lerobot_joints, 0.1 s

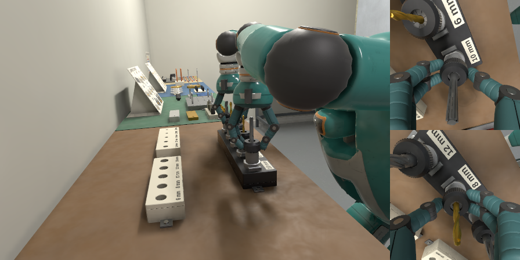R joints 125 85 -81 132 -69 86 112, 372 -200 962, 0 1 -100, -79 61 1, 32, tips 0 -25 145, 12 24 146, -12 25 146. L joints 116 48 -63 120 -77 99 -110, 370 36 961, 2 1 -100, -86 50 -1, 32, tips 0 25 145, 12 -24 146, -12 -25 147. Torso joints 394. Base. Camera 541 636 1175, -6 -96 -27, -99 8 -7
{"right_j1.pos": 125.3, "right_j2.pos": 84.8, "right_j3.pos": -80.8, "right_j4.pos": 132.3, "right_j5.pos": -69.1, "right_j6.pos": 85.7, "right_j7.pos": 112.1, "right_grip.pos": 25, "right_thumb_x.pos": 0.0, "right_thumb_y.pos": -24.6, "right_thumb_z.pos": 144.8, "right_index_x.pos": 11.5, "right_index_y.pos": 23.7, "right_index_z.pos": 146.0, "right_middle_x.pos": -11.5, "right_middle_y.pos": 25.2, "right_middle_z.pos": 146.1, "left_j1.pos": 116.0, "left_j2.pos": 47.7, "left_j3.pos": -62.8, "left_j4.pos": 120.5, "left_j5.pos": -77.3, "left_j6.pos": 98.6, "left_j7.pos": -110.2, "left_grip.pos": 26, "left_thumb_x.pos": 0.0, "left_thumb_y.pos": 25.1, "left_thumb_z.pos": 145.2, "left_index_x.pos": 11.5, "left_index_y.pos": -23.9, "left_index_z.pos": 146.3, "left_middle_x.pos": -11.5, "left_middle_y.pos": -25.0, "left_middle_z.pos": 146.5, "t1.pos": 394.3, "forward.pos": 0.0, "left.pos": 0.0, "turn_left.pos": 0.0}

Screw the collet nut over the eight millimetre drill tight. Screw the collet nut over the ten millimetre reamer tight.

{"right_j1.pos": 125.5, "right_j2.pos": 84.8, "right_j3.pos": -81.1, "right_j4.pos": 132.3, "right_j5.pos": -69.1, "right_j6.pos": 85.6, "right_j7.pos": 122.1, "right_grip.pos": 14, "right_thumb_x.pos": 0.0, "right_thumb_y.pos": -1.7, "right_thumb_z.pos": 135.0, "right_index_x.pos": 11.5, "right_index_y.pos": 7.4, "right_index_z.pos": 140.9, "right_middle_x.pos": -11.5, "right_middle_y.pos": 6.8, "right_middle_z.pos": 140.2, "left_j1.pos": 116.0, "left_j2.pos": 47.8, "left_j3.pos": -62.7, "left_j4.pos": 120.5, "left_j5.pos": -77.2, "left_j6.pos": 98.6, "left_j7.pos": -110.3, "left_grip.pos": 14, "left_thumb_x.pos": 0.0, "left_thumb_y.pos": 0.3, "left_thumb_z.pos": 135.3, "left_index_x.pos": 11.5, "left_index_y.pos": -5.8, "left_index_z.pos": 140.3, "left_middle_x.pos": -11.5, "left_middle_y.pos": -4.0, "left_middle_z.pos": 139.6, "t1.pos": 394.3, "forward.pos": 0.0, "left.pos": 0.0, "turn_left.pos": 0.0}
